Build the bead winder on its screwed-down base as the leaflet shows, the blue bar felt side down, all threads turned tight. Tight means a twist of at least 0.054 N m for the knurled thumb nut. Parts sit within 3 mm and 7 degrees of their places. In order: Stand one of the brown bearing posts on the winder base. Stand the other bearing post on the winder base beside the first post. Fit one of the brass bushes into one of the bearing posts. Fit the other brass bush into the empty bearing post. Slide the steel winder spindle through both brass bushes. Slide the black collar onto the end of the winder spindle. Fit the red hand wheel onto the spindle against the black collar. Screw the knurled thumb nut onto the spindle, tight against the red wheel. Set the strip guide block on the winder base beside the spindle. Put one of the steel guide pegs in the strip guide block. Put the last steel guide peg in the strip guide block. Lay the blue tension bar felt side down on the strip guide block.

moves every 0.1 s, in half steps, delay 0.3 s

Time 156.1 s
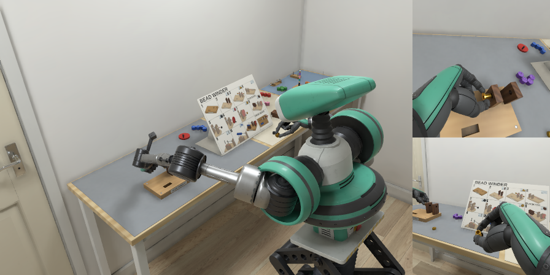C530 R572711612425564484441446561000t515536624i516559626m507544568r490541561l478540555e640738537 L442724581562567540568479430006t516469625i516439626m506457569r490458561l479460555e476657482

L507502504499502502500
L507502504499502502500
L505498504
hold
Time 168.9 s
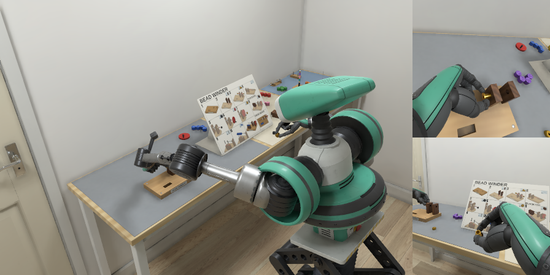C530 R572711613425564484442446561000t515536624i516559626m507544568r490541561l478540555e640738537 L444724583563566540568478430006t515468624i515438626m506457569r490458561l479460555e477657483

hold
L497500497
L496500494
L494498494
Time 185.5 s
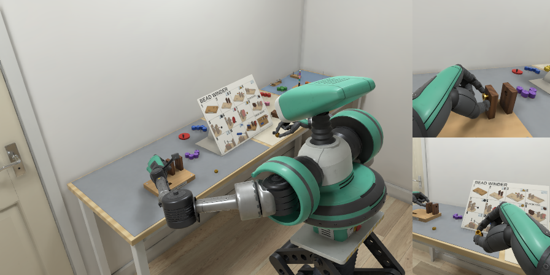C530 R572711613425564484442446561000t515536624i516559626m507544568r490541561l478540555e640738537 L445723582532563571568537437009t515471624i515438626m506457570r490460562l478461556e470679456

Lm500500502
Li500498500m500500502r500500502l500500502
Lm500500502r500500502
hold
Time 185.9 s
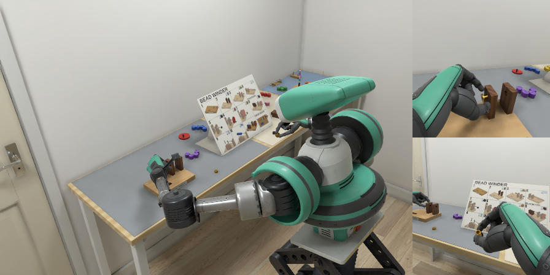C530 R572711613425564484442446561000t515536624i516559626m507544568r490541561l478540555e640738537 L445723582532563571568537437016t515475624i515432626m506457572r490460563l478461557e470679456

Ll501500501
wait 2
L492500493
L486500487
L487502487500498500500
L496504494503496499500
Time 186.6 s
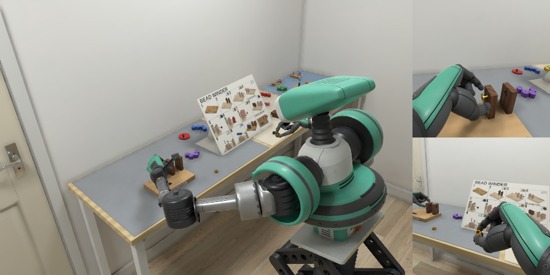C530 R572711613425564484442446561000t515536624i516559626m507544568r490541561l478540555e640738537 L445723582532563571568537437017t515476624i515430626m506457574r490460566l479461560e470679456

L499508497503494497500
L498508499
L500504500501496498500
hold
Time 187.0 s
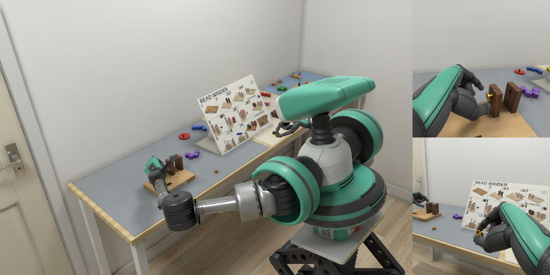C530 R572711613425564484442446561000t515536624i516559626m507544568r490541561l478540555e640738537 L443724580531562572569537438017t515476624i515430626m506457574r490460566l479461560e470680454

L501500498500500500500
Lt500498500i500504500
Lt500495500i500506500
Li500506500
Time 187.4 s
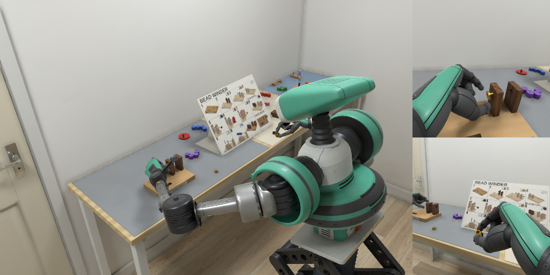C530 R572711613425564484442446561000t515536624i516559626m507544568r490541561l478540555e640738537 L443724580530562573571537440017t515476624i515430626m506457574r490460566l479461560e470682454

Lt500496500i500506500
Lt500496500i500506500
Li501506500
Lt500496500i501506500
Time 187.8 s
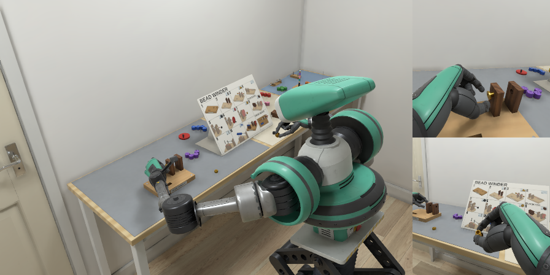C530 R572711613425564484442446561000t515536624i516559626m507544568r490541561l478540555e640738537 L442724580530562573571537440010t515471624i515436626m506457574r490460566l479461560e470682454

Lt500496500
Lt500496500
Lt500496500
Lt500498500i500503499
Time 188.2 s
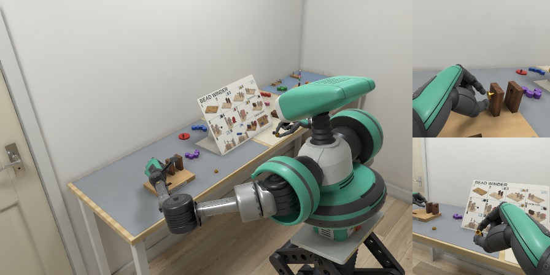C530 R572711613425564484442446561000t515536624i516559626m507544568r490541561l478540555e640738537 L442724580530562573571537440003t515467624i516443626m506457574r490460566l479461560e470682454

Lt500498500i500500499
Li500499500
hold
hold
L501498503503494499500
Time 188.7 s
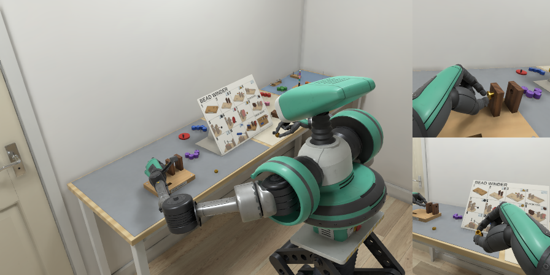C530 R572711613425564484442446561000t515536624i516559626m507544568r490541561l478540555e640738537 L442724580530562573571537440000t515463624i516446625m506457574r490460566l479461560e470682454

L503496503503490497500
L503498503
L505496504
L504498506
